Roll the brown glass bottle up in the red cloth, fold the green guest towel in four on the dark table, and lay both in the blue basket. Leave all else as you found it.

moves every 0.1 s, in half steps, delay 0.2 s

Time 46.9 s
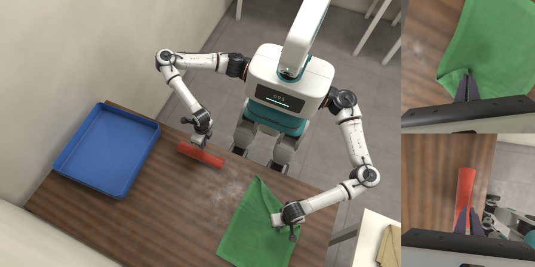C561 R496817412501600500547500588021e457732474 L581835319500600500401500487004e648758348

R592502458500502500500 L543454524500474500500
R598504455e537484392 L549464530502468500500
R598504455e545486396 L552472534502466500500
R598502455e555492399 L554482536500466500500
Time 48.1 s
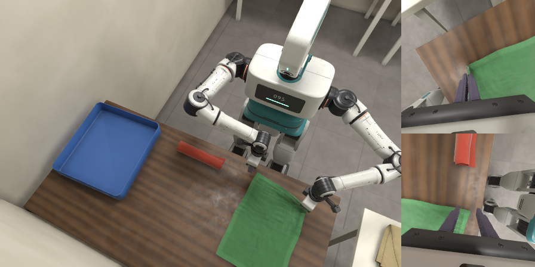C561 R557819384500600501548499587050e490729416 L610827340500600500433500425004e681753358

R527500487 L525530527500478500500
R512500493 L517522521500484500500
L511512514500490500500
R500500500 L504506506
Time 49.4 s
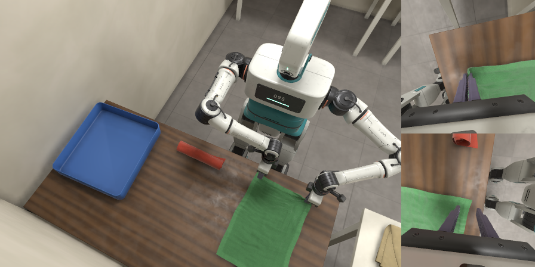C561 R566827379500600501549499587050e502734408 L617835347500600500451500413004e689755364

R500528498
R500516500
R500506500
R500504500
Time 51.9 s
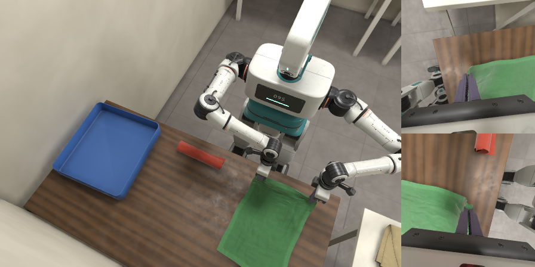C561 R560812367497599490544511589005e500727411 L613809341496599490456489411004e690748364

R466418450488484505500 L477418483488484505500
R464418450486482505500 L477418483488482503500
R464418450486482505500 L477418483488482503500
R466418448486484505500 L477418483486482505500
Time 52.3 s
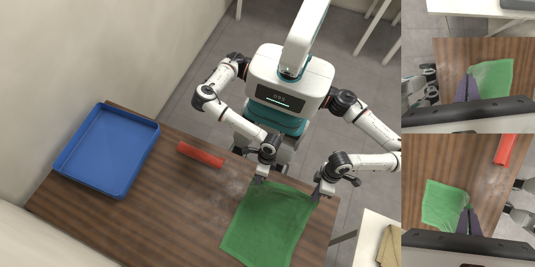C561 R553793356495598481533520592004e498719414 L608790337494598480467479408004e686743361

R466418448486484505500 L477418481486482505500e467458485
R468416447484484505500 L475418481486484503500e467442489
R468416447484484503500 L473416479484486503500e470430497
R468416447484484503500 L475416479484486503500e470422505
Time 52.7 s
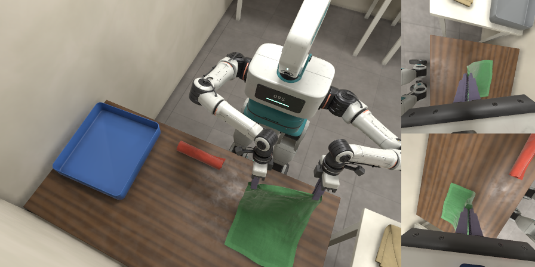C561 R545775345495595470521530593004e496714418 L603772333494595470480469407004e678736356

R468416449482484503500 L475416479484484503500e471416513
R470416449482486503500 L473416477484486503500e469416519
R472420451482488503500 L473418479484488501500e469422523
R474426453482488503500 L475424479484488501500e467434522
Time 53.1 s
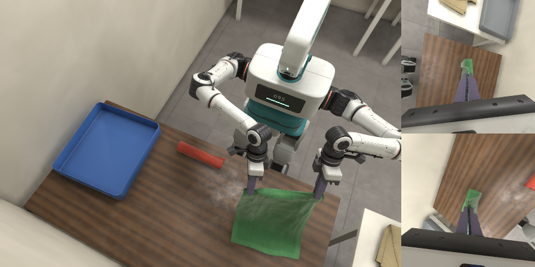C561 R538756334498591459509541591004e496709420 L598754328497591458492458410004e671719357

R476434459484488501500 L479434481486488503500e471448519
R480444465488490501500 L483446485488490503500e477456519
R485454473490494502500 L487456489490494500500e481466517
R489466478492496502500 L490466490492496500500e485472515
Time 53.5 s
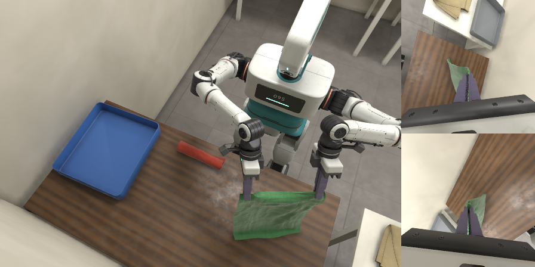C561 R533741324501586449501551586004e497707421 L593738324501586449500449414004e664704362

R493478486494496500500 L492478494494496500500e491478514
R496486492496496500500 L494486496e495484512
R498492496496498500500 L498492498e500492506
L500498498498500500500
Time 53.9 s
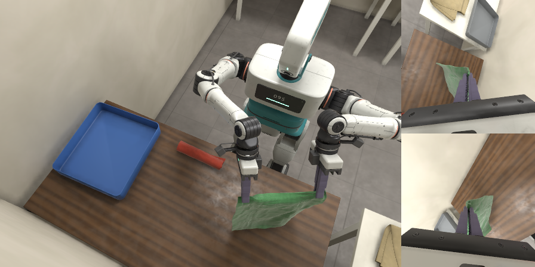C561 R531734320502584445498555583004e500706421 L590731322502583445503445417004e660698365

L500500500
hold
hold
hold
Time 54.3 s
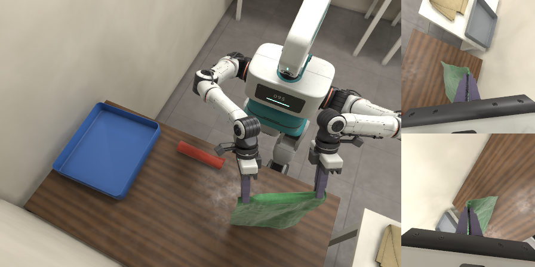C561 R530734320503583444497556583004e499705421 L590731322502583444503444417004e660697366

hold
hold
R500504506502500500500 L500506506502500500500
R499512516 L501512516504500500500
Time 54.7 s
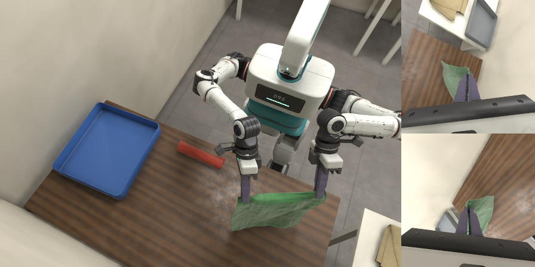C561 R530734320503583444497556583004e499705421 L590731322502583444503444417004e660697366

R499524530506500500500 L499522532506500500500
R498534546510500500500 L498534546508500502500
R499546562514500501500 L499546560512500501500
R497556572516498501500 L499556572518500501500
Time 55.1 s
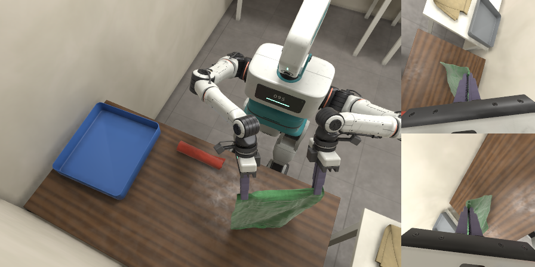C561 R530737325502585447498553585004e496706422 L590734327502585447503447415004e661697366

R498564576520498501500 L498564576520500499500
R498570576522500501500e469510521 L496568576522500499500e500508496
R497574574524500501500e475510517 L497572574524500501500
R499572572526500501500 L499574572524498501500
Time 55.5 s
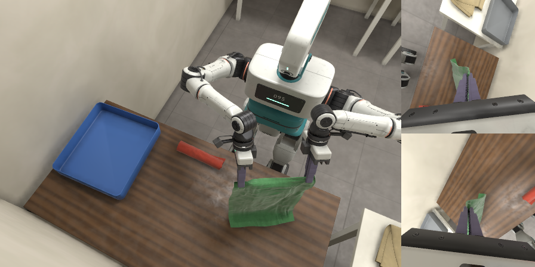C561 R530750340502590457497543590004e487708428 L590747343502591458503458409004e662699364

R499576570526500501500 L497576570524500501500
R497580566524500501500 L497578566524500501500
R497582564524500499500 L499580564524500501500
R499580562524500499500 L499582562524500501500
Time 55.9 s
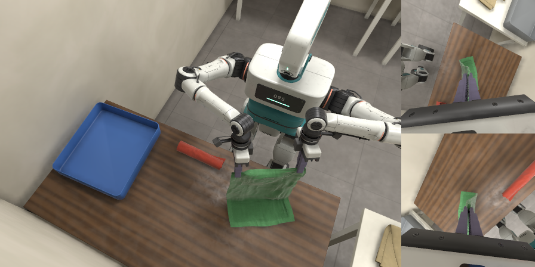C561 R529767356501597474496526597004e482711431 L589764358501597474503474403004e662702362

R499580558522500501500 L499580558522500501500e495528482
R498578554520500501500 L498578552520500501500e493526484
R500566546518500501500 L498566544516500501500
R500552536514500499500 L498552536514500501500
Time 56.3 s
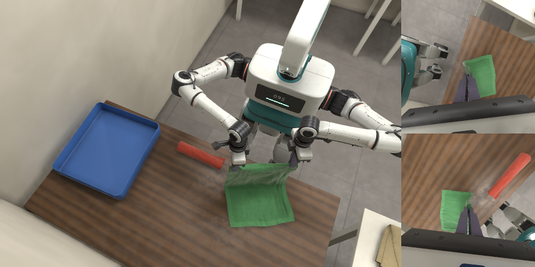C561 R529785369501600490496510599004e478718431 L589782372501600490504490401004e660709358

R499536524510500500500 L499536526510500502500
R501522514506500500500 L499522514506500502500
R500510506 L500508506
hold
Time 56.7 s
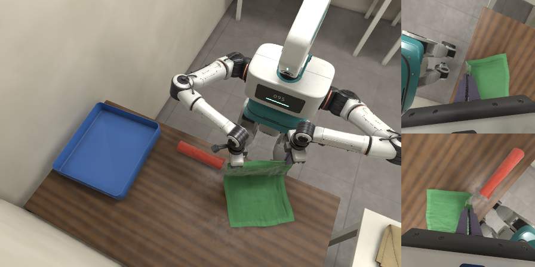C561 R528795376501600499497501600004e476723431 L588792379500600499504499400004e658714355

hold
L500500500
hold
hold
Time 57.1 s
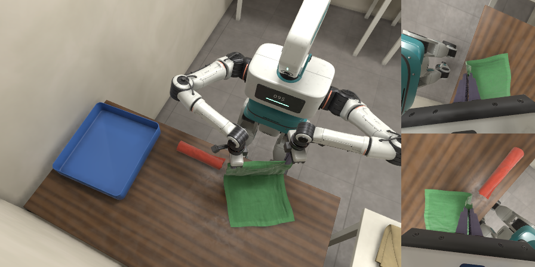C561 R529796377501600500496500600004e476724431 L588793379500600500504500400004e659714354

hold
hold
R500500500502500500500
hold
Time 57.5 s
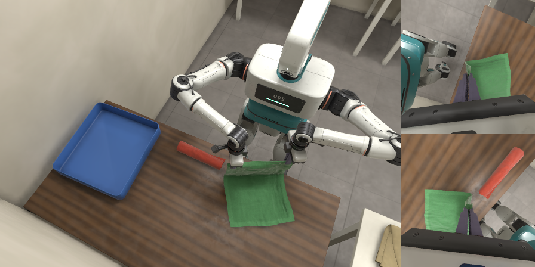C561 R528796377501600500497500600004e476724431 L588793379500600500504500400004e659715354

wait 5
R500500498 L500502498
R502508490 L501508488
R501516476e511502485 L501518474
R502528454 L504530452
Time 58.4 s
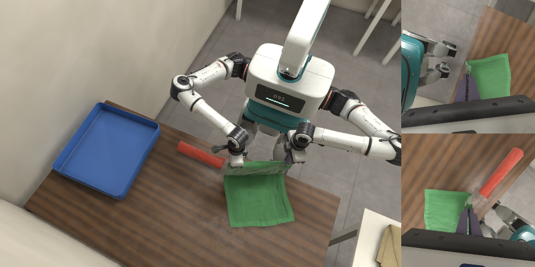C561 R528796376501600500497500600004e476724430 L588793379500600500504500400004e659715354

R503538434 L505540432
R505546426 L506550422
R502550424 L506556422e512528495
R503554426 L504560424e506528494
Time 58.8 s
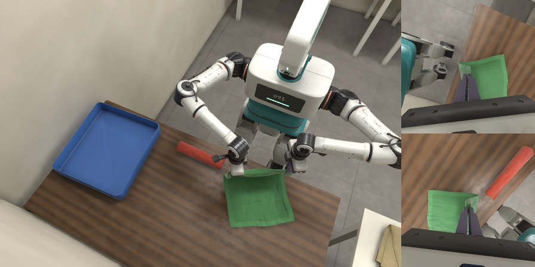C561 R529802367501600501497499600004e481727424 L589799369500600500504500400004e662720353

R503556430 L505560428
R503556436 L505558434
R501552442 L505554442
R502544448 L504548448
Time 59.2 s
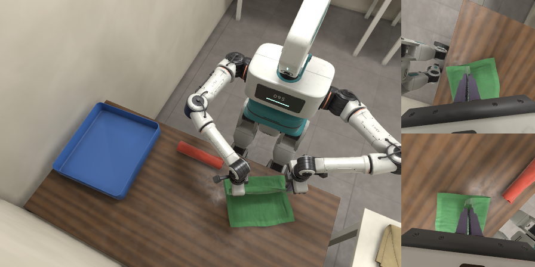C561 R530813351501600501497499600004e491735414 L590812352500600501504501400004e663727352

R502540454 L502542452
R502540456 L502540456
R502540456 L504542456
R502538458 L504542458
